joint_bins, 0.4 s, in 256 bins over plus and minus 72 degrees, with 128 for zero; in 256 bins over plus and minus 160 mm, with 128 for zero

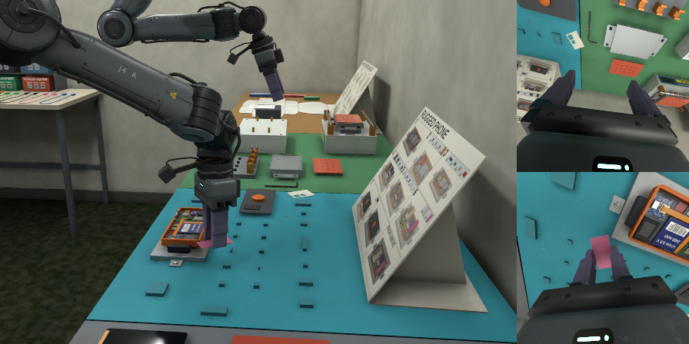R joints -25 39 -26 107 -37 -62 45, 176 -268 59, 0 -6 -100, -51 86 -5, 29. L joints -41 -3 3 139 -8 -79 3, 276 248 257, 34 0 -94, 0 100 0, 94. Torso joints 743. Base. Camera 313 -1079 458, -6 95 -31, 100 7 1

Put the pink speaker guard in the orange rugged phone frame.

120 129 102 134 185 121 142 71 128 128 128 128 128 128 128 255 128 128 128 128
